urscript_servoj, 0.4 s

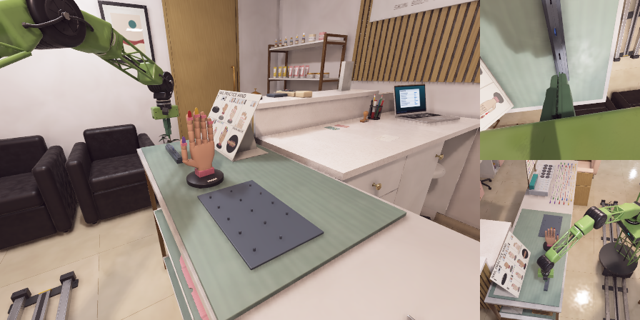R joints -18 62 53 0 64 -48, 1075 333 92, 0 0 -100, -92 40 0, 0. Torso joints 690. Base. Camera 399 -492 362, 79 49 -37, 52 -85 -3
servoj([-0.3180, 1.0862, 0.9306, -0.0036, 1.1210, -0.8410])
rq_move(254)
set_torso([0.690])
set_base([0.000, 0.000, 0.0000])

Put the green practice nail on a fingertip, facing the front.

servoj([-0.2555, 0.9654, 1.1130, 0.0027, 1.0680, -1.2243])
rq_move(255)
set_base([0.000, 0.000, -0.0004])
